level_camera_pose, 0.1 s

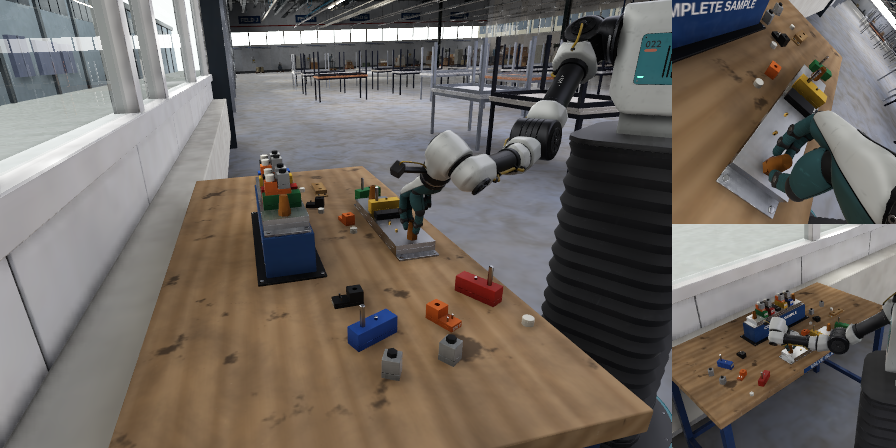R 169 382 920, 0 100 0, -31 0 95, 16, tips 16 30 124, 24 61 125, 6 62 124, -10 43 56, -22 42 51. Base. Camera 1327, -1 37 93, 100 4 0
R542595480500600500469500595016t500500500i500500500m500500500r500500500l500500500 B500500500

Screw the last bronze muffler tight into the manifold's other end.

R543596480501600500452501588027t499494500i500508500m500507501r500499501l501499500
